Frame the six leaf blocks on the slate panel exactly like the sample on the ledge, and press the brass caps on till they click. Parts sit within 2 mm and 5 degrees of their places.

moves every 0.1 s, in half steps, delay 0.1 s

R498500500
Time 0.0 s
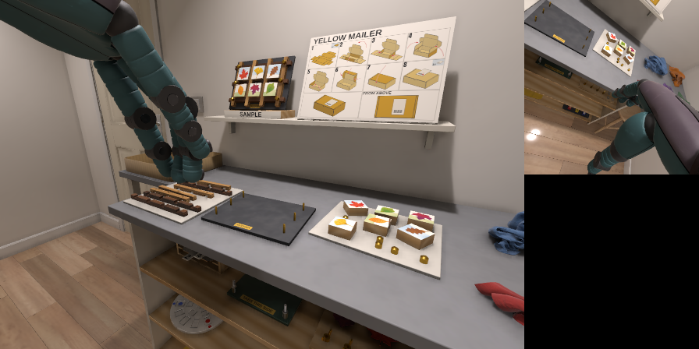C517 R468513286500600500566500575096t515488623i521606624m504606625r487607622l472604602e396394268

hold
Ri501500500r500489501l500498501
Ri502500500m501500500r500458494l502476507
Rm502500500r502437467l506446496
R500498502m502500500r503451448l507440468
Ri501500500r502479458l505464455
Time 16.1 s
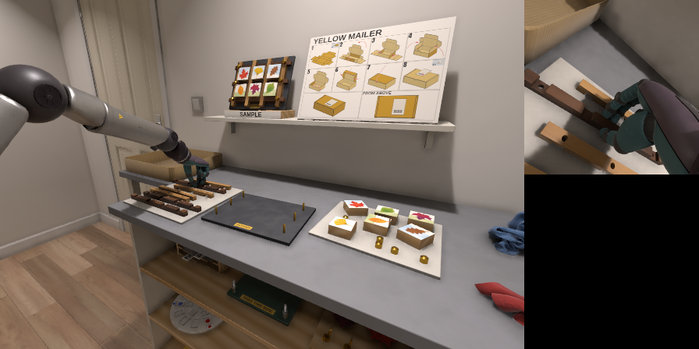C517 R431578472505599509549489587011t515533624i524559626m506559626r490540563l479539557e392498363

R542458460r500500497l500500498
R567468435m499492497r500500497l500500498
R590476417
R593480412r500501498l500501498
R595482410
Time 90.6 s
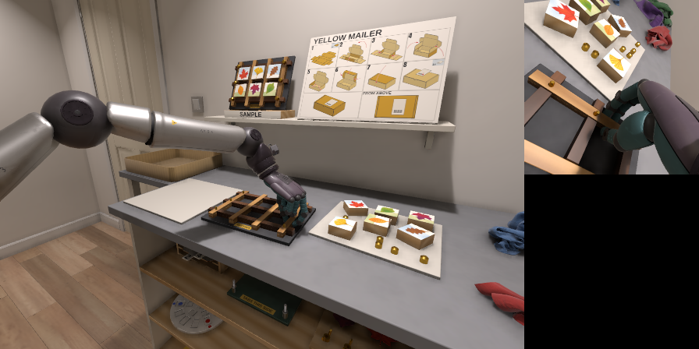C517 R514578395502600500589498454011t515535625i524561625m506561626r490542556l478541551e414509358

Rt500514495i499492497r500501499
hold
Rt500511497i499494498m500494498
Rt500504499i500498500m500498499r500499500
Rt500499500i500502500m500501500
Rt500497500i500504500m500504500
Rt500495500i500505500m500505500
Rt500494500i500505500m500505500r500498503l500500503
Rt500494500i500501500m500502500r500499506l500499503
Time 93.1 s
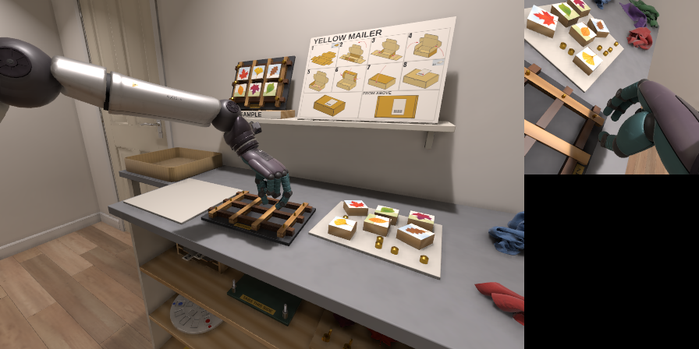C517 R501561387502600500589498454023t515527624i524566625m506566626r490540566l478539560e402491349

B506492500
B512484500
B518475500
B523468500
B528461500
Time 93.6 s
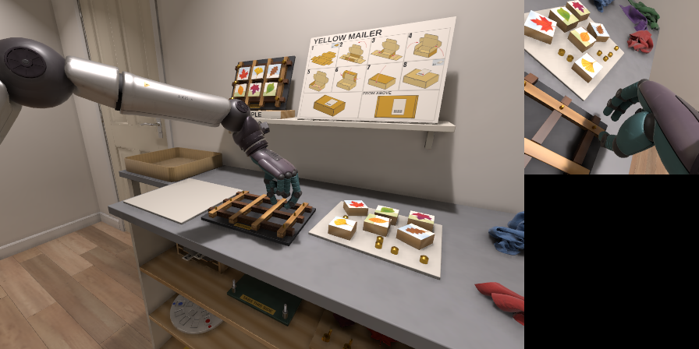C517 R509561387502600500589498454023t515527624i524566625m506566626r490540566l478539560e410491349

B532456500
B535451500
B537448500
B538447500
B538447499
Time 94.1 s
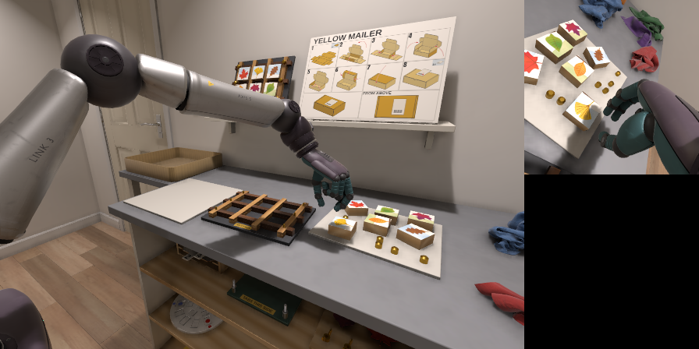C517 R540561383502600500589498454023t515527624i524566625m506566626r490540566l478539560e440491346

B538447499
B536449500
B533453500
B530459500
B526465500
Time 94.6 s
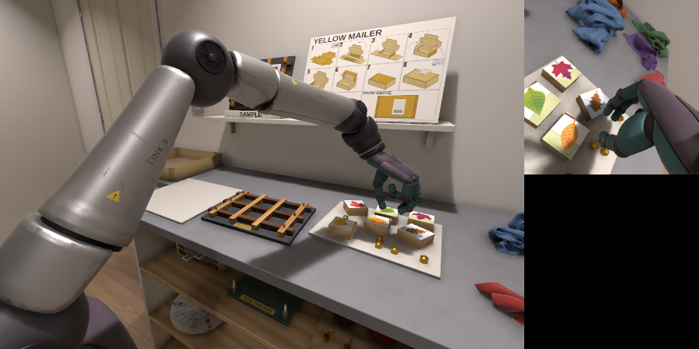C517 R575561379501600500589499454023t515527624i524566625m506566626r490540566l478539560e475491342

B521471500
B515478500
B510487500
B504495500
hold
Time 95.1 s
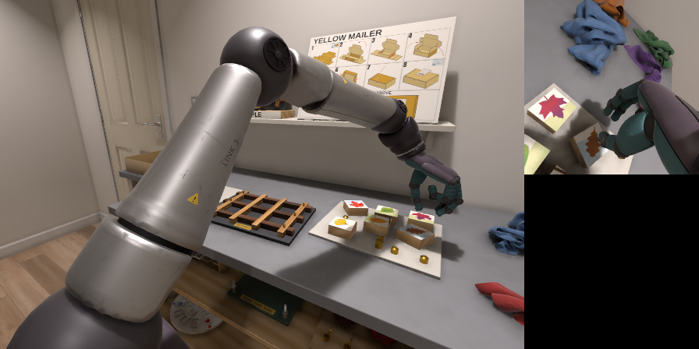C517 R593561377501600500589499454023t515527624i524566625m506566626r490540566l478539560e493491340

hold
hold
hold
hold
hold
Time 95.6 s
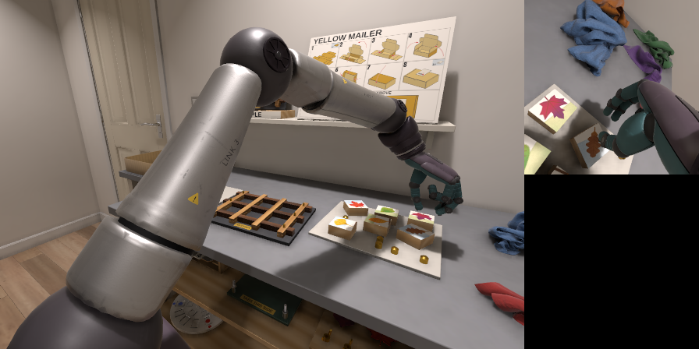C517 R593561378502600500589498454023t515527624i524566625m506566626r490540566l478539560e493491340

hold
Rt500499501i500502501m500500499
Rt500491502i499512503m499492494
Rt500477502i497525502m499479476
Rt500468499i495532498m500479460
Rt500471497i494526496m501490465
Ri494514496m501500477
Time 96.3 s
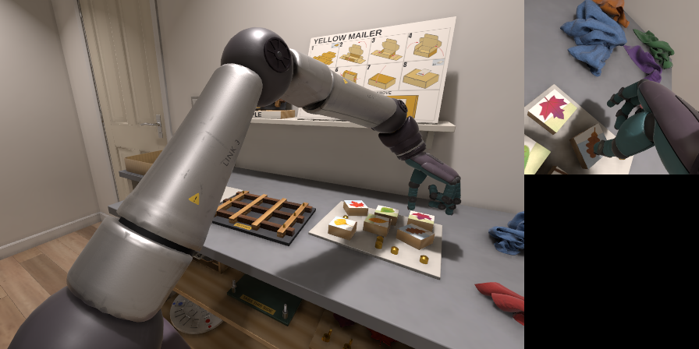C517 R593561378502600500589498454048t515505627i521592628m505545599r490540566l478539560e493491340

Rm500500489
hold
hold
R482502508500504500500t500512501i500492501m500500499
R463504521500508500500t500516501i500488501
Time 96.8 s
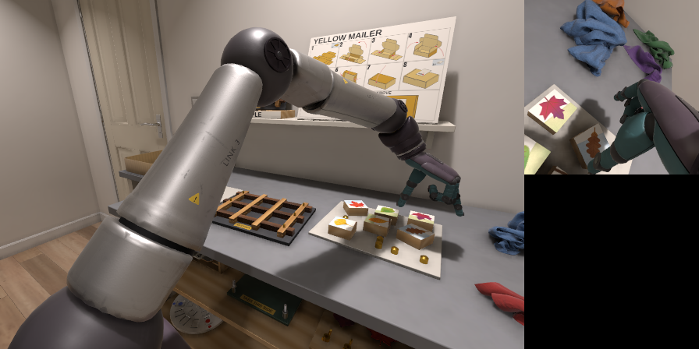C517 R593561378502600500589498454070t515488623i515603625m506543575r490540566l478539560e493491340

R437508537500512502500t500514501i500490500
R418512546502516502500t500505500i500495499
R409518552502518502500t500507500
R411524550502518502500t501519499i501486500m500500497r500500498l500500498
R437536535500514502500t500505500i500496500m500500499r499500500l501500500
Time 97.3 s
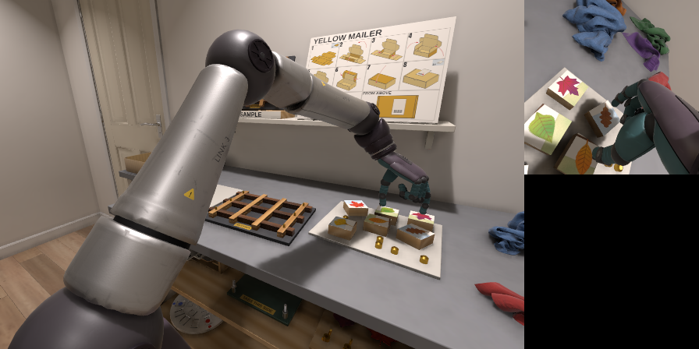C517 R579563386501600500584500445046t515506625i515590626m506543574r490540566l478539560e486491344

R468544516t500494500i500502499m500500501r500500501
R491534502l500500501
hold
hold
hold
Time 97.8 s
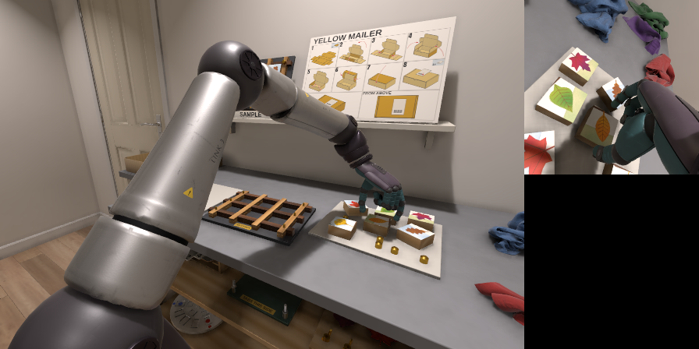C517 R571571391500600500580500440044t515506625i515588625m506543574r490540566l479539560e483493348

R498510498
R498520500
R498528500
R498528498
R499518496
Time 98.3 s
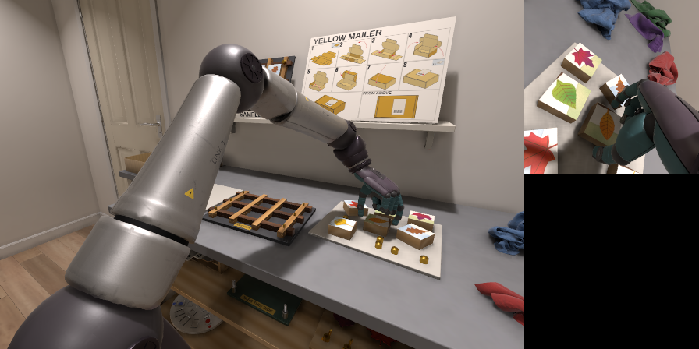C517 R570574391500600500580500440045t515506625i515588625m506543575r490540566l479539560e483494349

R500508498
R500500498
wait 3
Rt500505500i500494500
hold
Ri500494500
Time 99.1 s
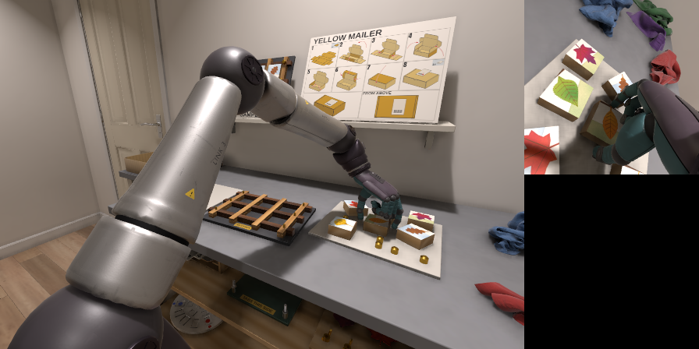C517 R570576391500600500580500440043t515507625i515586625m506543575r490540566l479539560e484494350

Rt500504500i500494500
hold
Rt500499500i500500501
Rt500505500i500494500m500500499r500500499l500500499
Rt501512499i501487499m500500497r500500497l500500497
R500494498t501518498i502482497l501500497
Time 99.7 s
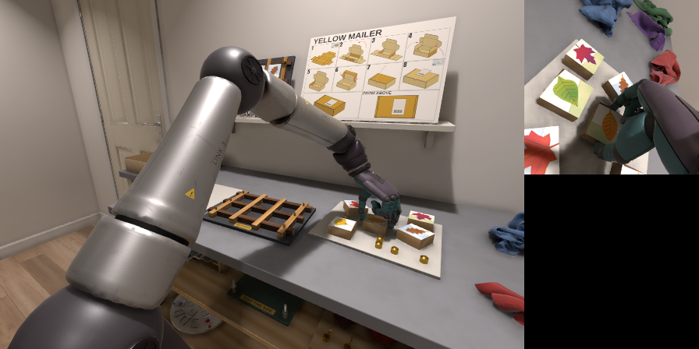C517 R570576391500600500580500440035t515511625i515579626m506543574r490540565l478539559e484494350

R500474498i502484497m500500497r500500497
R496452499500498500500t501519497i502481496m501500497r500500497l501501498
R479438504500490500500m501500497l500500498
R455440509500478500500i501482497m500500497r500500497l500500498
R431458514500466500500m500500497l500500498
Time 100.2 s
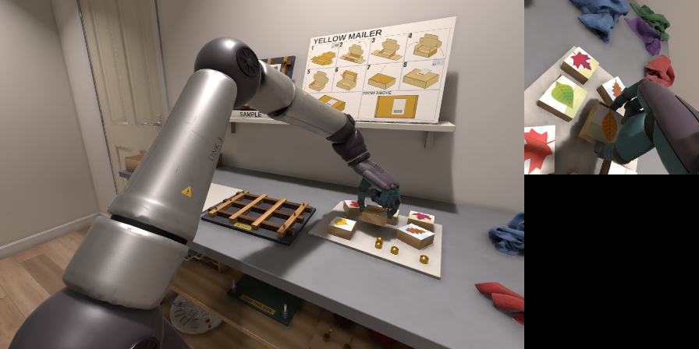C517 R568568391500600500582500443033t515512624i516577625m507543569r491540561l479540555e482492348

R418480519500458500500m500500497r500500497l500501498
R412494520500456500500
R409498521500456500500m500500497r499501498l500501498
R409498521500454500500
R409498521500454500500
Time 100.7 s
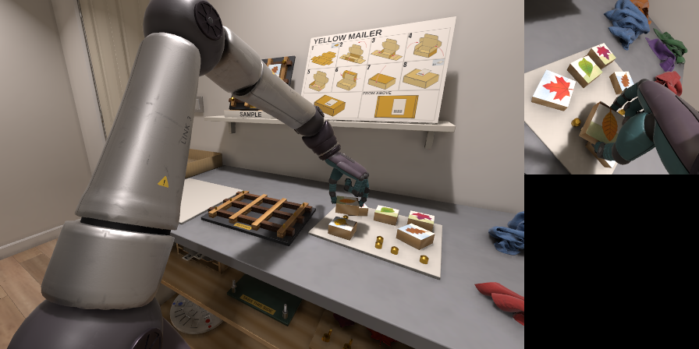C517 R550565396500600500596500473033t515512624i515578625m507544564r490541557l478541552e470481338

R410498519500454500500m500501499r500502499l500501499
R409498521502454502500
R409498521502454502500
R410496519500456500500
R410496519500456500500
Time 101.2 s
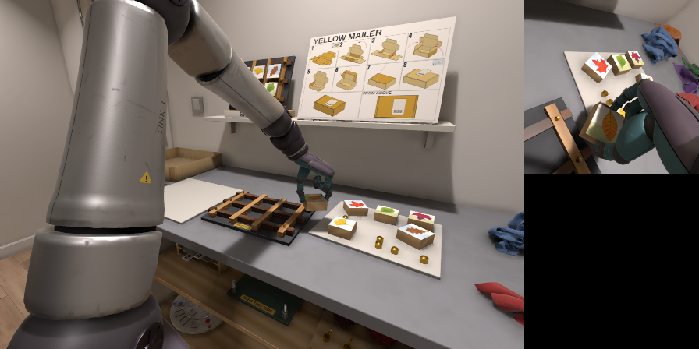C517 R529564401500600500600500509034t515512624i515578625m507544563r490543556l478542551e463474327

R409496521500454500500
R411498522500454500500
R412498520500454500500
R410498519500456502500
R409498521502454502500
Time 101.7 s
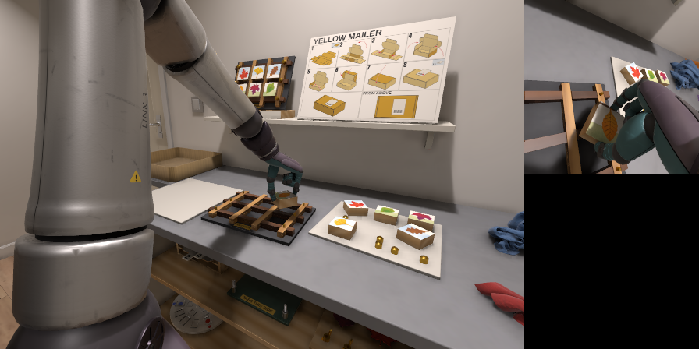C517 R509564407500600500590500543034t515512624i515578625m507544563r490543556l478542551e459471319

R410498519502454500500
R410496519502454500500
R410496519500456500500
R412498520500456502500
R411498522500454500500
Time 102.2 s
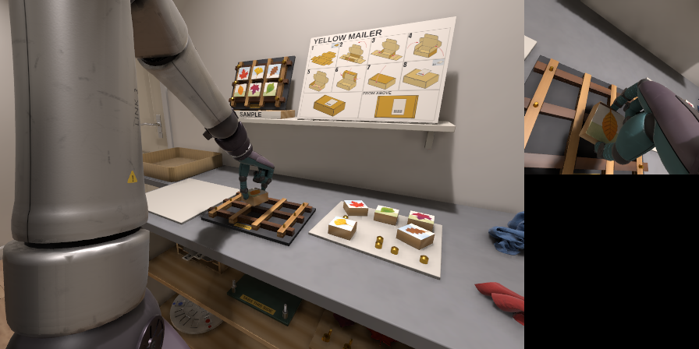C517 R488564412500600500569500572034t515512624i515578625m507544563r490543556l478542551e458469313

R416502520500456500500
R435520515500468500500
R462538506500482502500
R484534500502492502500
hold
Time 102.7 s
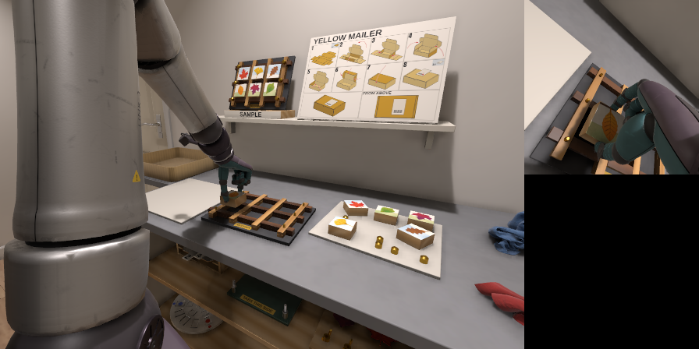C517 R473568415500600499549501587034t515512624i515578625m507544563r490543556l478542551e457470314

hold
R501498496500500500500
hold
R500498498498500498500
R502502502494500490500
R503506505489500483500
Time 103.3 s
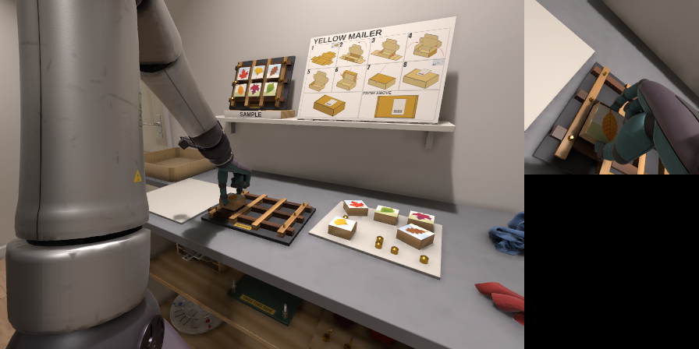C517 R473570415501600499548500588034t515512624i515578625m507544563r490543556l478542551e457470315

R501508504491500486500
R500510500
R498506500
R496504499
R500508498504500509500
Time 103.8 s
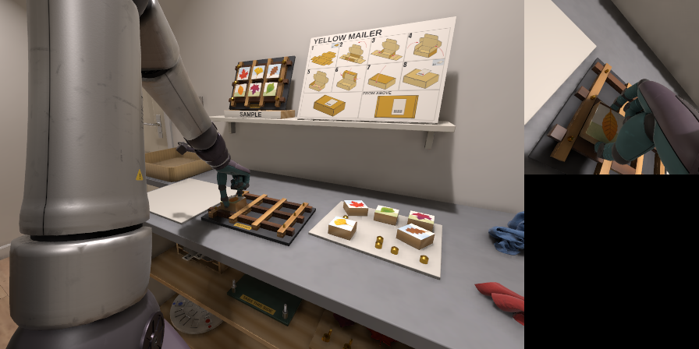C517 R473572416508600494548501588034t515512624i515578625m507544563r490543556l478542551e456471319

R506516493509500516500
R510514492
R505506495505500507500
R500500498
hold
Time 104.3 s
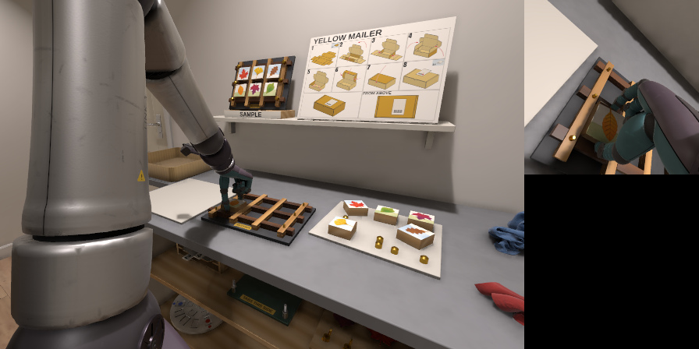C517 R474574416500600498548501588034t515512624i515578625m507544563r490543556l478542551e457471319

hold
Rt500509499i501491499
Rt499500500i500499500
Rt500498500i500502500
Rt500496500i500504500
Ri500504500
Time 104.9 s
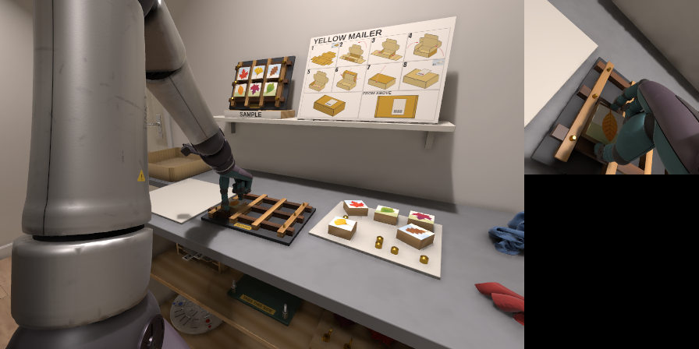C517 R474574416500600498548501588037t515510624i515580626m507544563r490543556l478542551e457471319

hold
Rt500501500i500503500m500499505r500500503l501498502
Rm500499506r500499504l500499503
R503486497i500501500m500500506r500498507l501498506
R505464497m500500506l500499503
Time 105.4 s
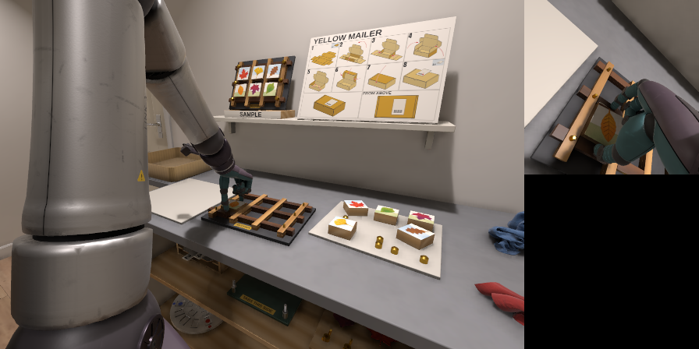C517 R474574416500600498548501588040t515509624i515584626m507543568r490542559l478541553e457471319

R530450494m500500505r500501503
R568454490r500500502l500500502
R605470486500502500500r500500502
R626484485502504500500m500500501r500499502
R632492484502504500500l500500502
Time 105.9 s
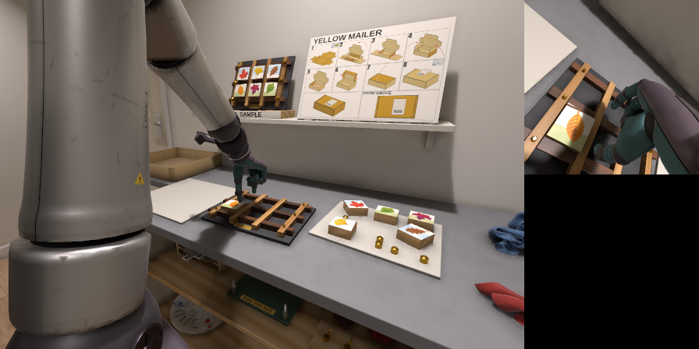C517 R487566414500600498549501587040t515509624i515584626m507543574r490541565l478540558e461470314

R635496482500504500500
R633496482500504500500
R633496482
R633496482502504500500
R635496482
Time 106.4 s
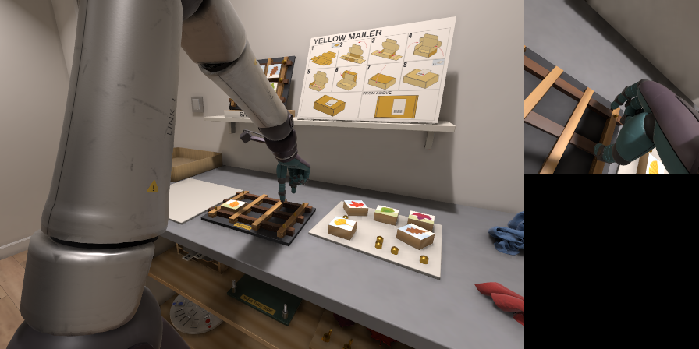C517 R517565411500600498551501586040t515509624i515584626m507543574r490540566l478540559e471471316

R633496482502504498500
R633496482
R633496482500504498500
R633496482
R631496483502504500500e581538503
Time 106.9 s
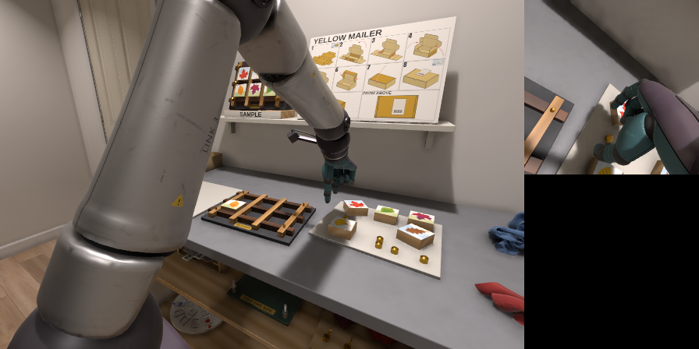C517 R548565408500600499553501585040t515509624i515584626m507543574r490540566l478540559e486476318

R632496484502504500500
R633496482
R631500483500504498500
R608514485
R570534491
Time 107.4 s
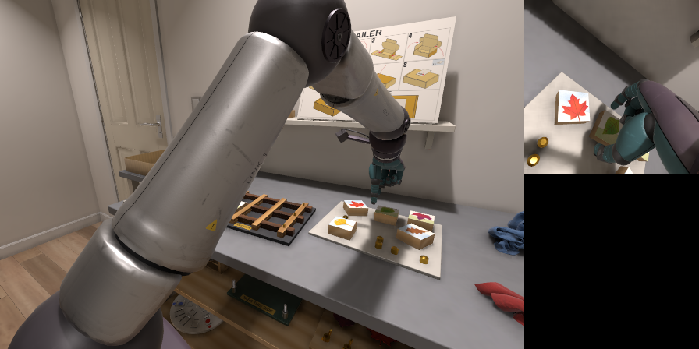C517 R578565405500600499556500583040t515509624i515584626m507543574r490540566l478540559e504486319

R532540495
R509526498
hold
hold
hold
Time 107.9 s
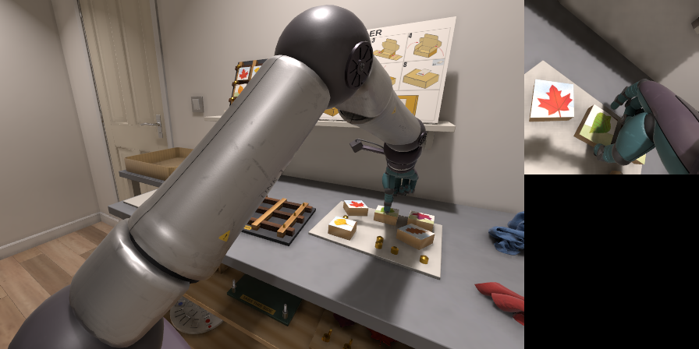C517 R584570404500600500556500583040t515509624i515584626m507543574r490540566l478540559e510492321

hold
hold
hold
R498498500
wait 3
R496510499t500496500i500504500
R496520499502500502500
R496530499
R498528498
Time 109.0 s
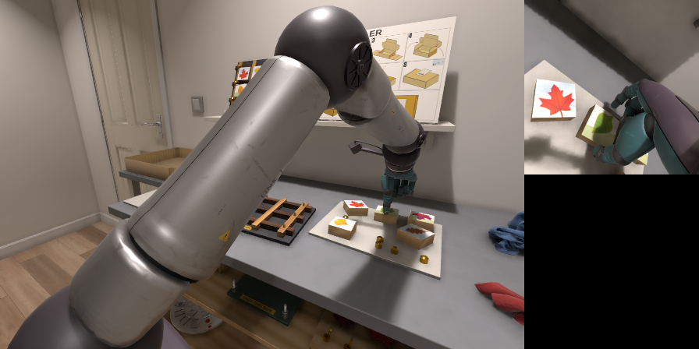C517 R583572405500600500556500583044t515506624i515588626m507543574r490540566l478540559e511492321

R498518500
hold
hold
hold
Rt500505500i500496500
hold
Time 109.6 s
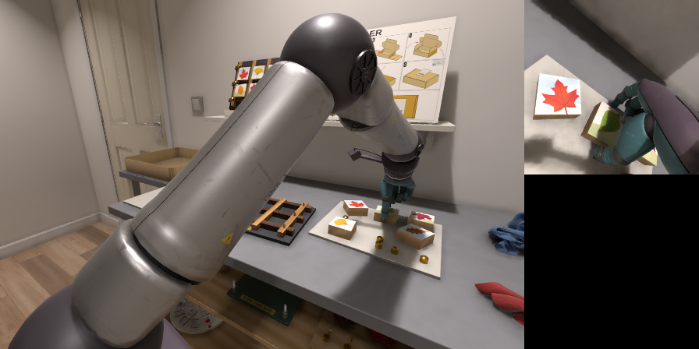C517 R583576405499600500556500583045t515506624i515588626m507543574r490540566l478540559e512493321

Rt500505500i500496500
Rt500504500i500496500
Rt500504500i500496500
Ri500495500
Rt500499500i500499500
Rt501505500i501494500m500500499
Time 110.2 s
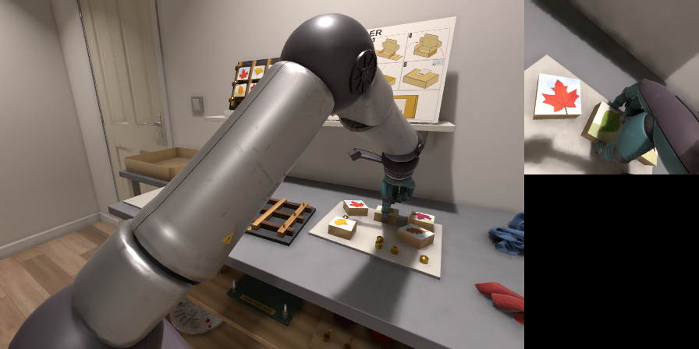C517 R583576405499600500556500583035t514512624i515581626m507543574r490540566l478540559e512493321

Rt501513499i501488499m500500497r500500497l501500498
Rt502518498i502483498
R498494498t501517498m500500497r500500497l501501497
R498476498t501519497i502481497m500500497r500500497
R495452497m500500497r500500497l500500498
R472438496m500500497r500500497l500500498
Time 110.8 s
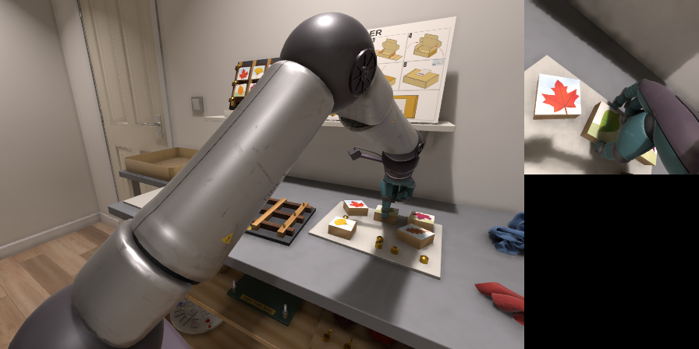C517 R583575405499600500556500583032t515514624i515580626m507544570r490540562l479540556e512493321

R442436493500498498500m500500497r500500497l500500498
R408456492500496500500
R385476491500496500500m500500497r500501498l500501498
R373492489500496500500
R372498488500496500500
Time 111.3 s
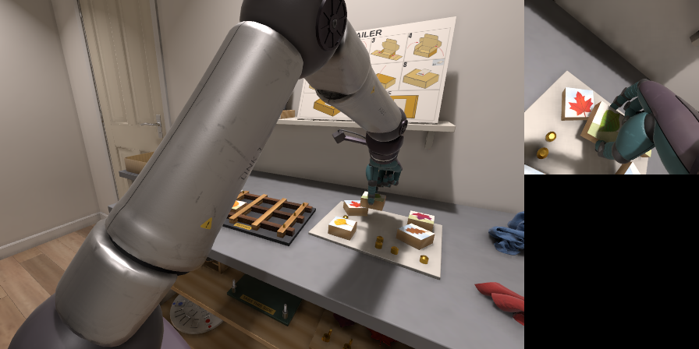C517 R569564404500600500555500584032t515514624i515580626m507544565r490541558l479541553e500483317

R372498488500496502500m500501498r499501499l500501498
R372498488500496502500
R372496488500494502500
R372496488r500501499
R372496486500496502500
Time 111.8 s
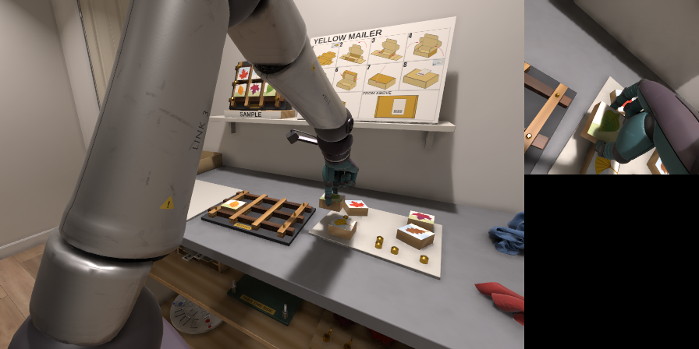C517 R540564401500600500552500585033t515514624i515580626m507545563r490542557l478542551e483473311

R372496486500496500500
R374498487500494500500
R380502488
R412520491500496502500
R450536495
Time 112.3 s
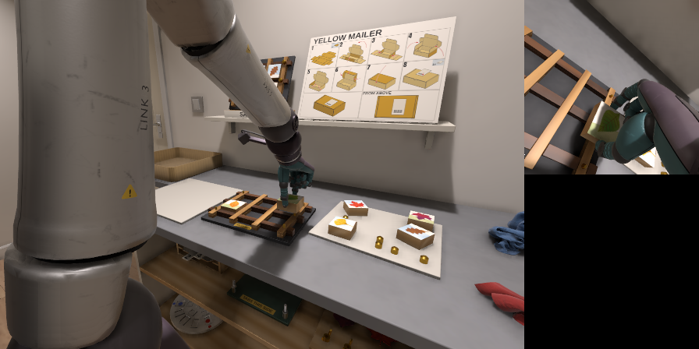C517 R511564399500600501549500587033t515514624i515580626m507545563r490543556l478542551e467468304

R482534498
R494518499
hold
hold
hold
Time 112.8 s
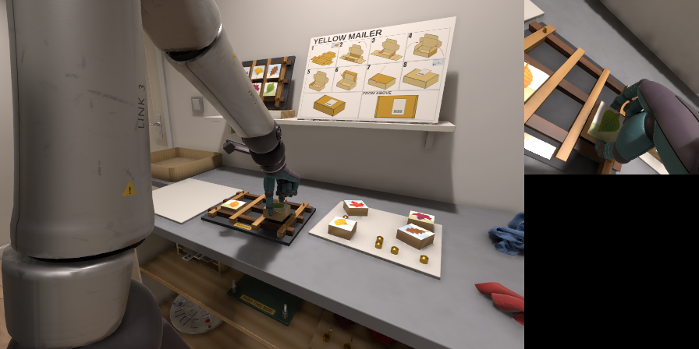C517 R505569398499600500548500588033t515514624i515580626m507545563r490543556l478542551e466468305

hold
hold
R503498497
hold
R503498497
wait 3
R496504499494500490500
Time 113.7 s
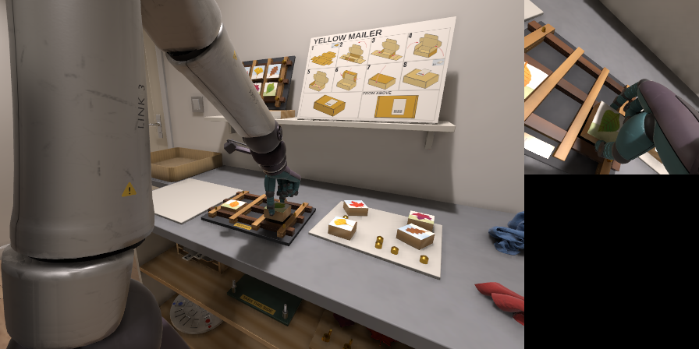C517 R505569398499600500548500588033t515514624i515580626m507545563r490543556l478542551e466468304

R496508499489502483500
R496510501491502486500
R498508500
R498506500
R496506499
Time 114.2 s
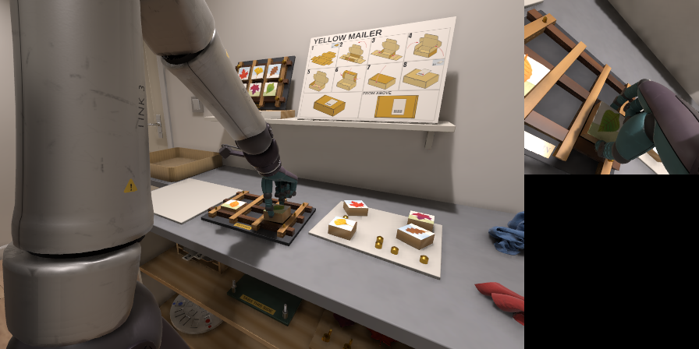C517 R505571398507600495549501587033t515514624i515580626m507545563r490543556l478542551e465468307

R501512496505500507500
R506518493509500514500
R508514492509500514500
R505506495
hold
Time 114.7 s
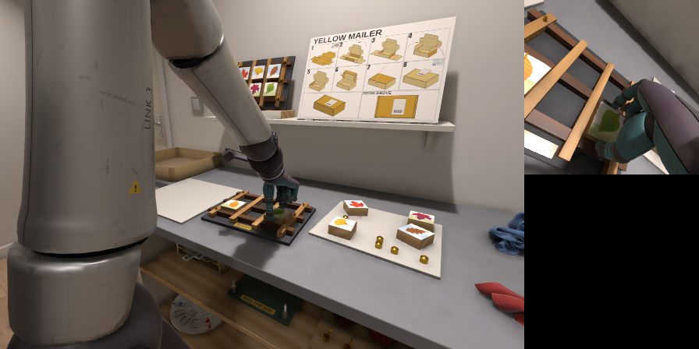C517 R505574398500600499549501587033t515514624i515580626m507545563r490543556l478542551e467469308

hold
hold
Rt501509499i500491499
Rt499500500i500499500
Rt500498500i500502500
Rt500496500i500504500
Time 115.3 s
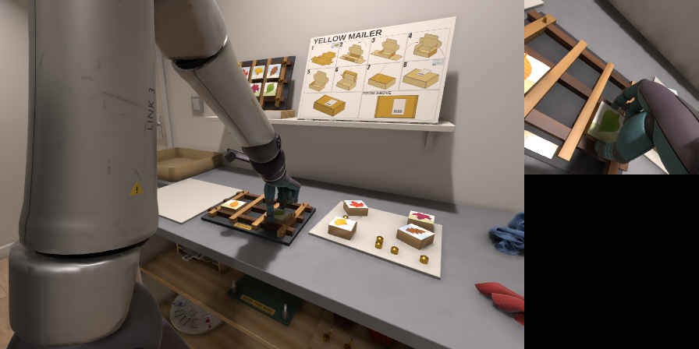C517 R505574398499600500549501587034t515513624i515580626m507545563r490543556l478542551e468469307

hold
Rm500500501
R500488498m500499505r500498503l500499501
R502468498m500499506r500498506l501498505
R521454505500496500500m500500506r500499504l501497505
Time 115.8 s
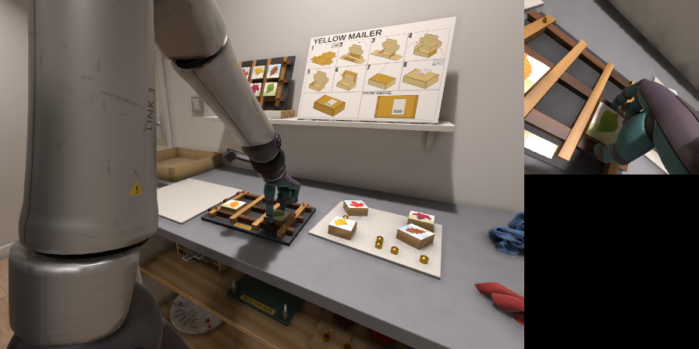C517 R505574398499600500549501587039t515510624i515584626m507544564r490542557l478542551e468469307

R552454513500488500500m500500506r500500502l501498505
R585466523500482500500m500500505r500500502l500499504
R604480529500478500500l500500503
R612490533502476500500r500500502
R614494533502476500500m500500501r500500502
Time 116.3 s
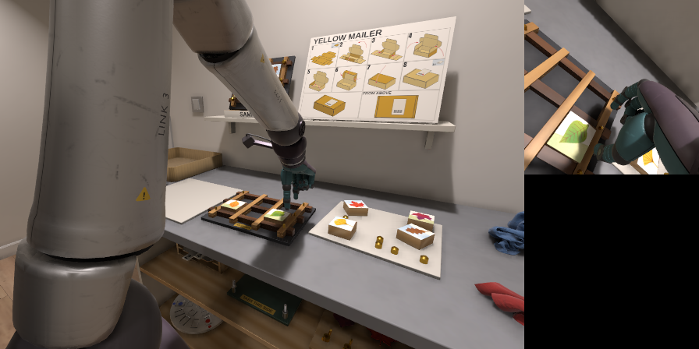C517 R518566402500600499540501591040t515509624i515584626m507544573r490541563l478539558e475470307

R614494531502476498500r500500502
R612494531502474498500r500500502
R612496531500474498500
R614496531500476500500l500500501
R612498531500476500500
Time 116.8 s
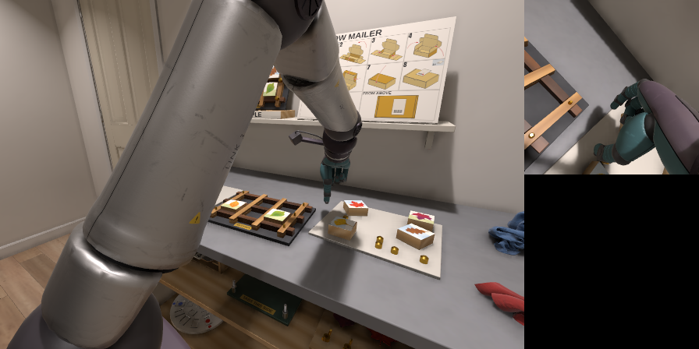C517 R543565410500600500521501598040t515509624i515584626m507544574r490541565l478539559e498480313

R610502530502476500500
R589516524502482498500
R554534514502490498500
R519536506
R504522501
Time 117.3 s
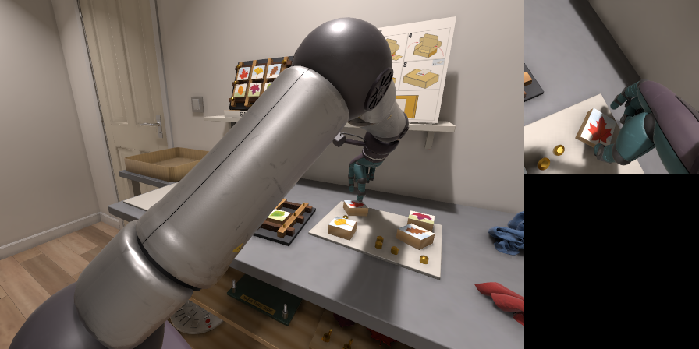C517 R565568416500600500506500600040t515509624i515584626m507544574r490541566l478539560e516496319

hold
R500500498500500500500
R498500498
hold
R498504500t500496500i500504500
R496514499
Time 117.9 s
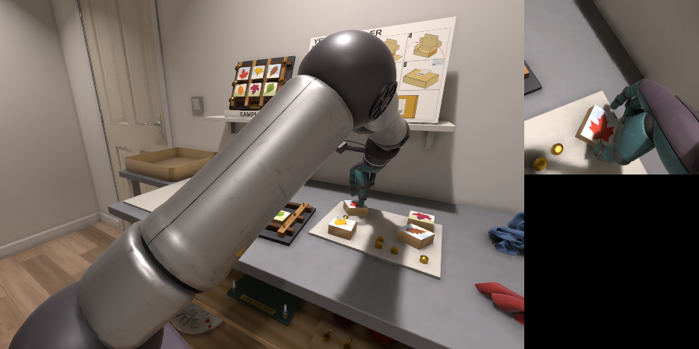C517 R566571416500600500505500600040t515509624i515584626m507544574r490541566l478539560e517497320

R496524499500498500500
R497528497
R498522498
R500512498
hold
